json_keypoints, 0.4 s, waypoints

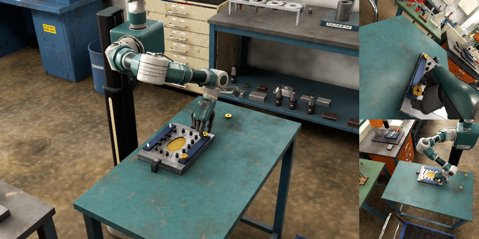R 467 -185 62, 0 1 -100, -13 -99 -1, 19, tips 15 23 125, 15 72 125, 6 43 74, -10 41 65, -22 39 60. Base. Camera 1050 -1426 993, -42 74 -53, 88 48 -3
{"arm": {"points": [466.1, -186.5, 182.2, 469.1, -165.6, 62.5, 464.0, -204.3, 61.9], "thumb": [15.1, 23.4, 124.6], "index": [15.0, 71.5, 125.2], "middle": [6.5, 43.3, 74.0], "ring": [-10.1, 40.5, 65.5], "little": [-21.7, 39.2, 59.8]}, "base": [0.0, 0.0, 0.000]}

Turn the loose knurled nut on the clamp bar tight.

{"arm": {"points": [467.6, -189.0, 182.3, 452.5, -175.6, 62.5, 480.9, -200.3, 62.1], "thumb": [15.3, 23.4, 124.7], "index": [15.1, 70.0, 125.0], "middle": [6.4, 43.4, 73.9], "ring": [-10.1, 40.5, 65.1], "little": [-21.5, 39.2, 59.8]}, "base": [-0.4, -0.3, 0.000]}
